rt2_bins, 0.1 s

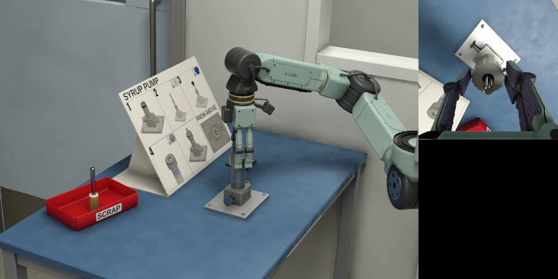R 670 10 135, 0 0 -100, -67 74 0, 57. Camera -19 1483 852, 43 -82 -38, -88 -47 2

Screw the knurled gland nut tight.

0 128 128 128 128 128 128 180
